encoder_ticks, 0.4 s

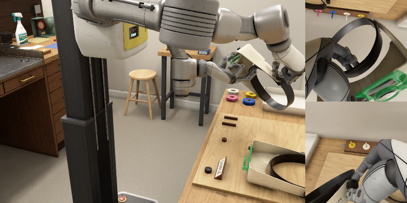R joints 77 51 -80 115 64 -50 110, 627 0 1149, -26 59 -76, 93 -5 -35, 7, tips 16 33 134, 17 66 136, 6 47 77, -11 43 68. L joints 22 18 -69 115 -66 -97 -61, 503 110 1151, 65 60 46, -73 34 59, 66, tips 12 -9 134, 26 -90 135, 7 -93 135, -11 -47 60. Torso joints 880. Base. Camera 571 -1009 1466, -33 85 -40, 93 36 0
2928,2630,1133,3357,2772,1475,3295,7,16,33,134,17,66,136,6,47,77,-11,43,68,2293,2254,1261,3353,1302,947,1352,66,12,-9,134,26,-90,135,7,-93,135,-11,-47,60,880,0,0,2048

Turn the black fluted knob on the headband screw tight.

3044,2504,1150,3125,3220,1152,3563,0,17,47,130,19,52,131,6,47,72,-11,45,63,2294,2253,1263,3355,1302,946,1349,52,18,-56,123,23,-65,131,6,-69,130,-11,-47,60,878,0,0,2048
